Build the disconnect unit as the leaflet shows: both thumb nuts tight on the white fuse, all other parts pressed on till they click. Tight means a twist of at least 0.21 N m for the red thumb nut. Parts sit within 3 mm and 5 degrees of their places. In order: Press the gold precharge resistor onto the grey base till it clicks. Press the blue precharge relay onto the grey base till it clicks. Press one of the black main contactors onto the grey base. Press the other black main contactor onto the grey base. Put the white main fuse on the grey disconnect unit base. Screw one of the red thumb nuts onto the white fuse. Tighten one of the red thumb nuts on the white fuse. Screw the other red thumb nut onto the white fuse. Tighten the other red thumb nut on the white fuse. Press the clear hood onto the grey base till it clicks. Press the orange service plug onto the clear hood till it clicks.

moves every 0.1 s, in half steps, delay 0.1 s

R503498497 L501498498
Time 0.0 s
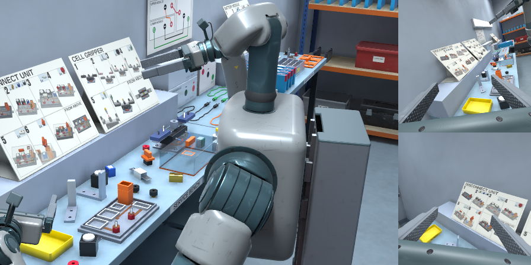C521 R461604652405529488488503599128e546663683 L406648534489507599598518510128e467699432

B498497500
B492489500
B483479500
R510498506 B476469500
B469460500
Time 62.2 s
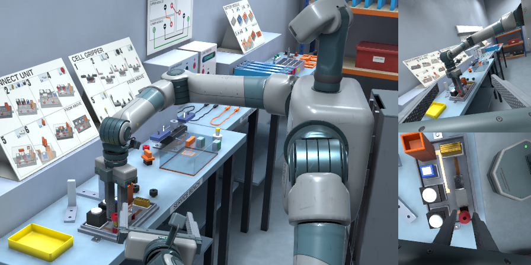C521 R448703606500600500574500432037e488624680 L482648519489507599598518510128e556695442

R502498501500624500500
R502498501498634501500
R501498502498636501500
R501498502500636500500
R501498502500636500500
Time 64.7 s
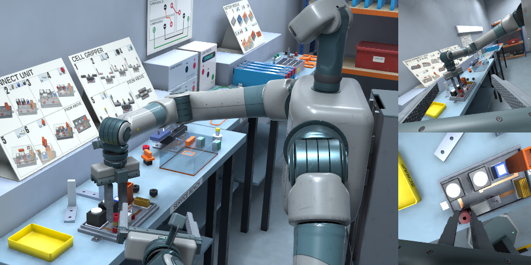C521 R448703606500600500592500539027e491642679 L482648519489507599598518510128e556695442

R502500501500630500500
R502500501500592500500
hold
hold
hold
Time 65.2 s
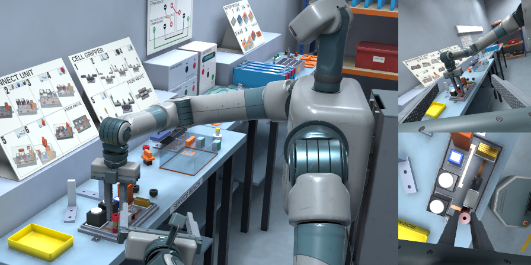C521 R448703606500600500598500480027e492645678 L482648519489507599598518510128e556695442

hold
R502500501500454500511
R502500501500408500500
R502498501500374500500
R502496501500366500500
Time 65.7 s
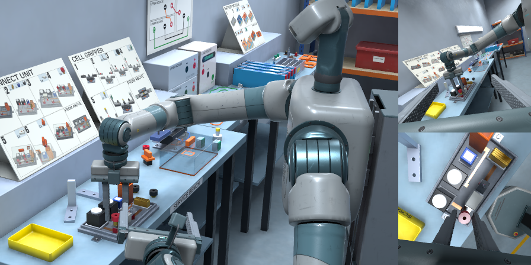C521 R448703606500600500598500522038e491642679 L482648519489507599598518510128e556695442

R502496501500366500500
R502498501500364500500
R502498501500364500500
R502498501500364500500
R501498502498364501500
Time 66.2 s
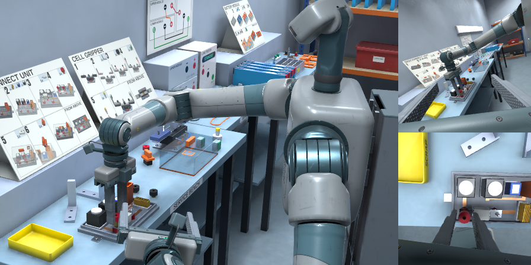C521 R448703606500600501532499595038e490637679 L482648519489507599598518510128e556695442

R502498501500364500500
R502498501500364500500
R502498501500364500500
R502498501500364500500
R502498501500364500500
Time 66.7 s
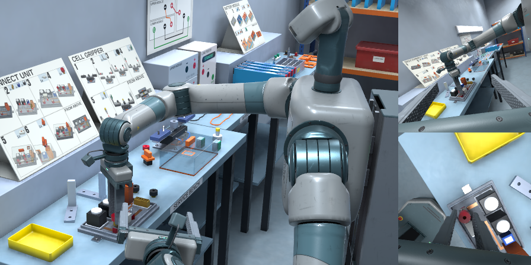C521 R448703606500600501436499577038e490634680 L482648519489507599598518510128e556695442

R502498501500364500500
R502498501499364498500
R502498501499364498500e496478499
R502498501500364500500
R501498502500364500500
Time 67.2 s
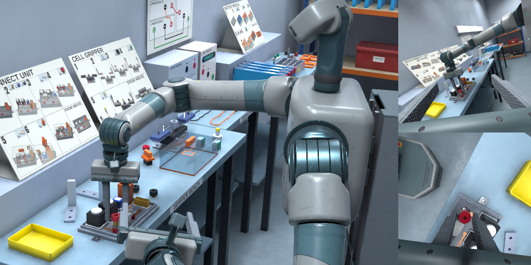C521 R448703606500600500401500485038e489629680 L482648519489507599598518510128e556695442

R502498501500364500500
R502498501500364500500
R502498501500364500500
R502498501500364500500
R502498501500364500500
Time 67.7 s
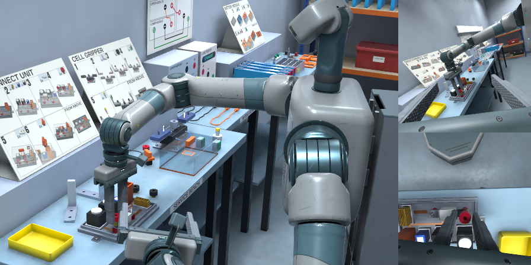C521 R448703606500600500462500407038e489626680 L482648519489507599598518510128e556695442

R502498501500364500500
R502498501502364499500
R502498501502364499500
R502498501500370500500
R502498501500408500500
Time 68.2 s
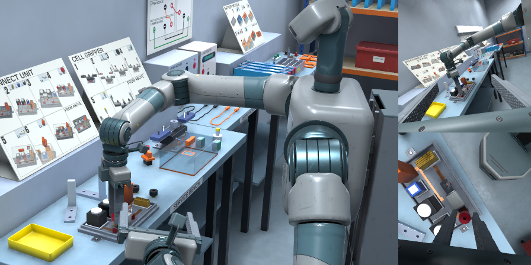C521 R448703606500600500559500419038e488624680 L482648519489507599598518510128e556695442

hold
hold
hold
hold
R502498501500546500463
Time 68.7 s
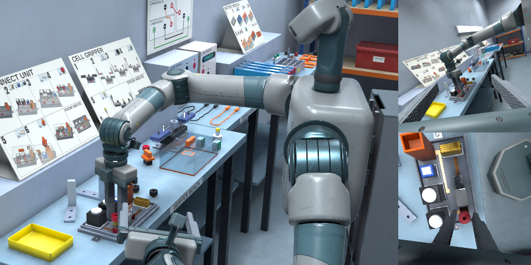C521 R448703606500600500574500433038e488624680 L482648519489507599598518510128e556695442

R502498501500592500500e499502498
R502500501498624501500
R501500502498634501500
R501500502500636500500
R501500502500636500500
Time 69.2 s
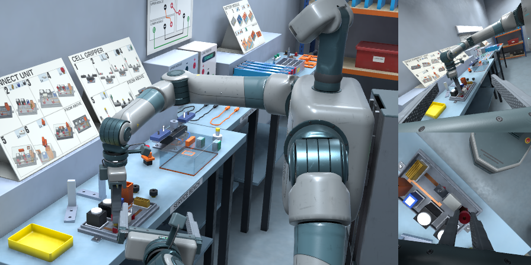C521 R448703606500600500501500400025e488625680 L482648519489507599598518510128e556695442

R501500502501636502500
R501500504501636502500
R501500504501636502500
R501500504501636502500
R501500504501638502500
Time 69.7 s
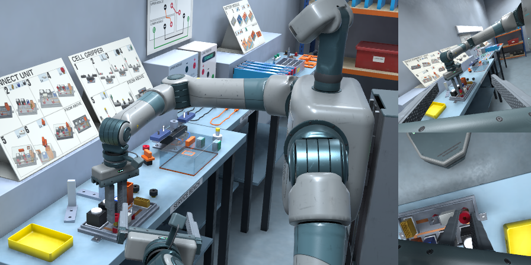C521 R448703606500600500415500447025e489629680 L482648519489507599598518510128e556695442

R501500504501638502500e502512501
R501500504501638502500
R503500503501636502500
R503500503501636502500
R504500505501636502500
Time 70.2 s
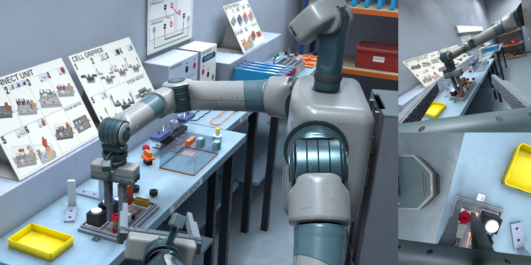C521 R448703606500600500411500546025e489632680 L482648519489507599598518510128e556695442

R504500505501636502500
R503500503501636502500
R503500503501636502500
R505500503500636500500e500516494
R505500503500636500500
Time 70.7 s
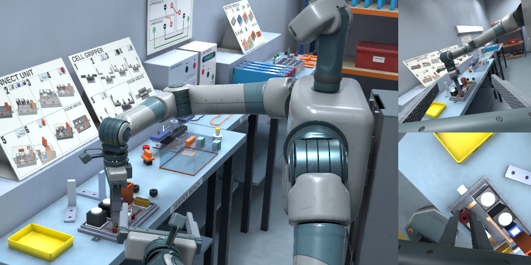C521 R448703606500600500483500599025e490635680 L482648519489507599598518510128e556695442

R505500503500636500500
R505500503500636500500
R505500503500636500500
R505500503500636500500
R504500501500636500500
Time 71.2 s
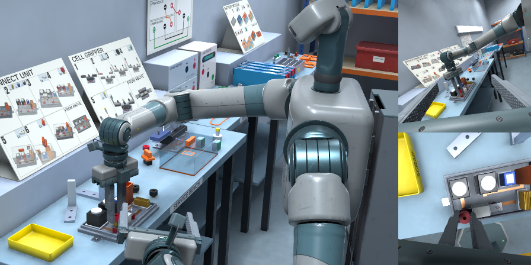C521 R448703606500600500582500557025e491640679 L482648519489507599598518510128e556695442

R504500501500636500500
R504500501500630500500
R502500501500592500500
hold
hold
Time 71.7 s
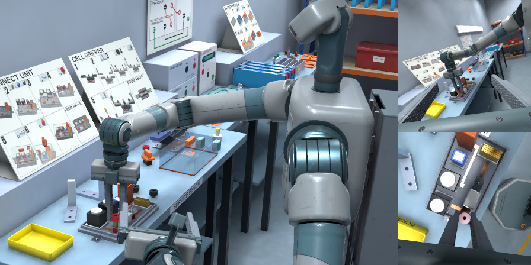C521 R448703606500600500598500481025e492645678 L482648519489507599598518510128e556695442

hold
hold
R502500501500454500512
R502500501500410500500
R502498501500376500500
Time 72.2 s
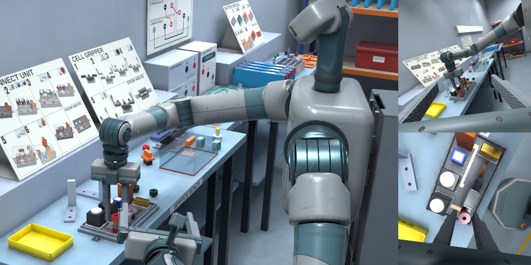C521 R448704606500600500600500502037e492644678 L482648519489507599598518510128e556695442

R502496501500366500500e493468506
R502496501500364500500
R502498501500364500500
R502498501500364500500
R502498501500364500500
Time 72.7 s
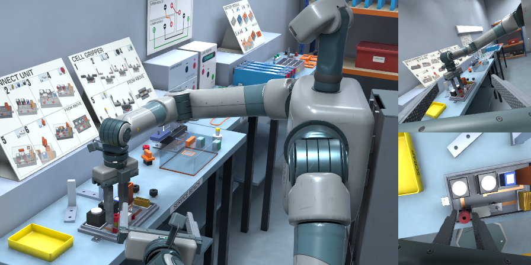C521 R448704606500600500551500586037e490638679 L482648519489507599598518510128e556695442

R502498501500364500500
R502498501500364500500
R502498501500364500500
R502498501500364500500
R502498501500364500500
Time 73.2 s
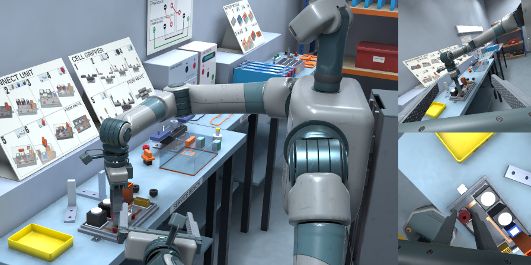C521 R448704606500600501453499588037e490634680 L482648519489507599598518510128e556695442

R502498501500364500500
R501498502499364498500
R502498501499364498500
R502498501500364500500
R502498501500364500500
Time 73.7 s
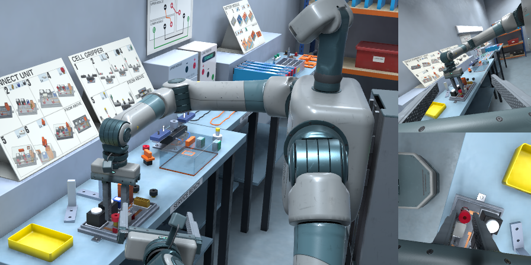C521 R448704606500600500401500515037e489631680 L482648519489507599598518510128e556695442

R502498501500364500500
R502498501500364500500
R502498501500364500500
R502498501500364500500e495480495
R502498501500364500500
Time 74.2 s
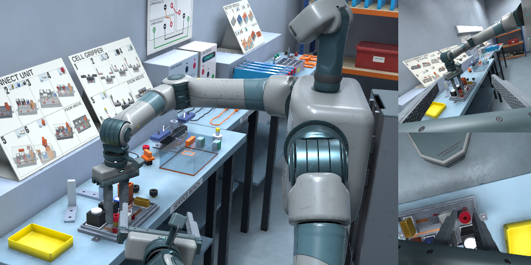C521 R448704606500600500436500423037e489628680 L482648519489507599598518510128e556695442

R501498502500364500500
R502498501502364499500
R502498501500364500500
R502498499500362500500
R502498501500370500500
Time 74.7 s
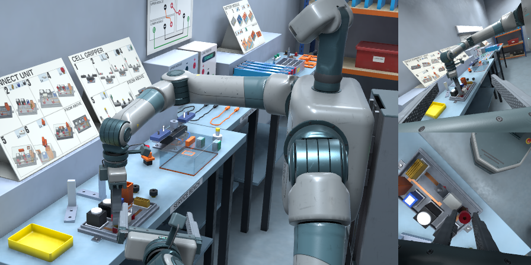C521 R448704606500600500533500405037e488625680 L482648519489507599598518510128e556695442

R502498501500410500500
R502498501500454500500
hold
hold
hold
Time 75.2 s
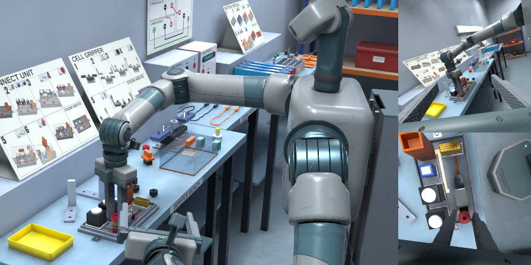C521 R448704606500600500574500433037e488623680 L482648519489507599598518510128e556695442

R502498501500546500463
R502498501500592500500
R502498501500624500500
R502498501500634500500
R503498503500636500500
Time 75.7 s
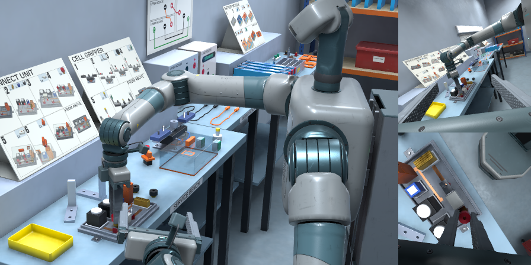C521 R448704606500600500521500402026e488625680 L482648519489507599598518510128e556695442

R503498503500636500500e499506498
R503498503500636500500
R503498503500636500500
R503498503500636500500
R503498503500636500500
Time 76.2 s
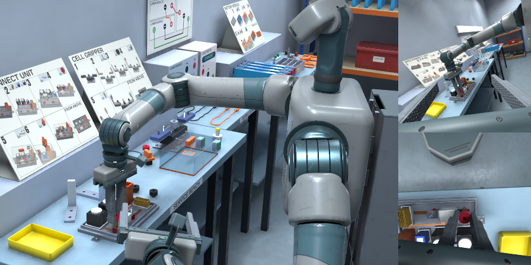C521 R448704606500600500427500431026e489627680 L482648519489507599598518510128e556695442

R503498503500638500500
R503500503500638500500
R503500503500636500500
R503500503500636500500
R503500503500636500500
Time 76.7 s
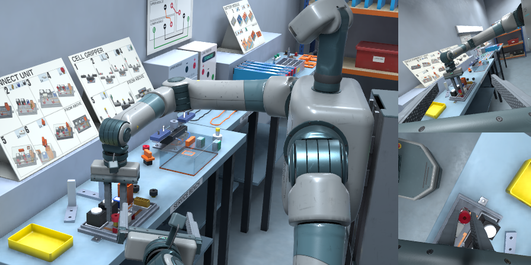C521 R448704606500600500404500527026e489631680 L482648519489507599598518510128e556695442

R503500503500636500500
R503500503500636500500
R503500503500636500500
R503500503500636500500
R503500503500636500500
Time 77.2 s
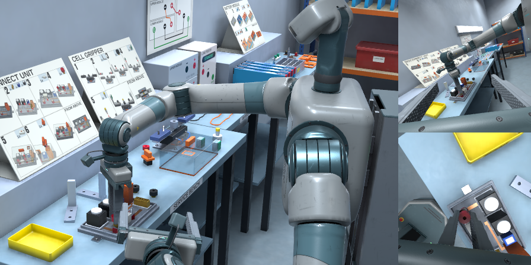C521 R448704606500600500473500596026e490635680 L482648519489507599598518510128e556695442

R503500503500638500500e504516499
R503500503500638500500
R503500503500636500500
R503500503500636500500
R503500503500636500500
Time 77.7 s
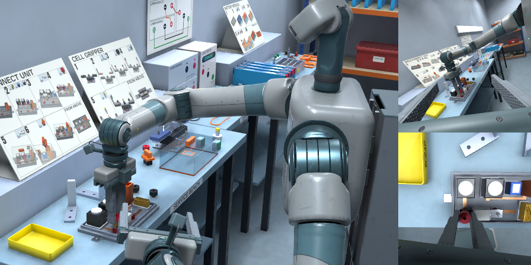C521 R448704606500600500569500573026e491639679 L482648519489507599598518510128e556695442

R503500503500636500500
R502500501500636500500
R502500501500630500500
R502500501501592502500
hold
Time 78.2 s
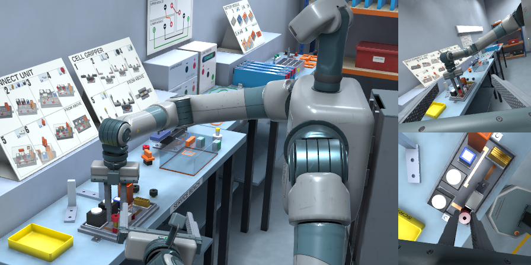C521 R448704606500600500599500486026e492645678 L482648519489507599598518510128e556695442

hold
hold
hold
R502500501500456500511
R502500501500410500500
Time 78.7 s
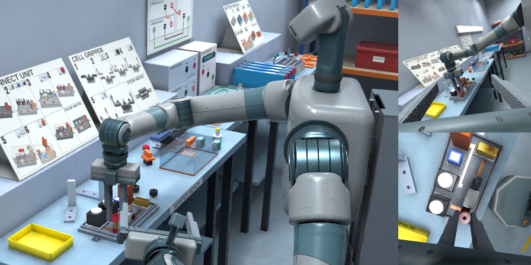C521 R448704606500600501599500485037e492645678 L482648519489507599598518510128e556695442

R502498501500376500500
R503496503500368500500
R502496501500366500500
R501498502498366501500
R502498501500364500500
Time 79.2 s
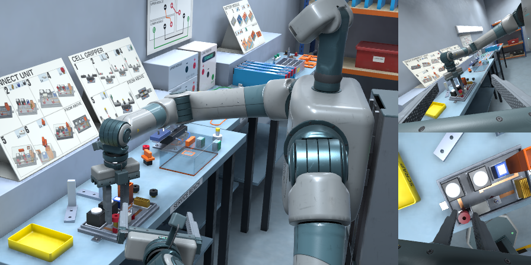C521 R448704606500600501568500573037e491640679 L482648519489507599598518510128e556695442

R502498501500364500500e495474504
R502496501500366500500
R502498501500366500500
R502498501500366500500
R502498501500364500500
